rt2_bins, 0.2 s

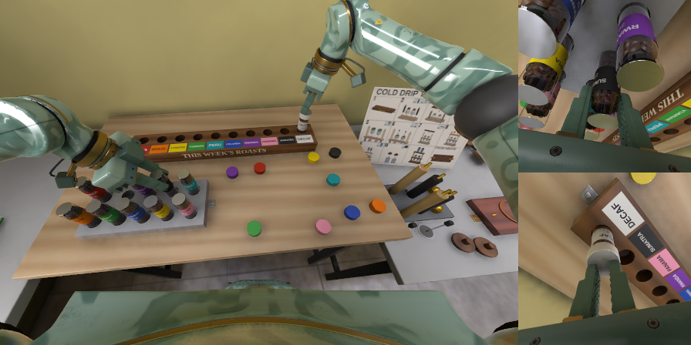R 616 -142 128, 8 16 -98, -91 41 -1, 13. L 382 237 94, 12 -41 -90, 96 27 1, 29. Base. Head 0 56. Camera 160 0 452, 56 0 -83, 0 -100 0

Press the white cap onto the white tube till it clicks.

0 126 125 140 128 129 128 133 135 124 147 128 128 128 211 128 128 128 128 128
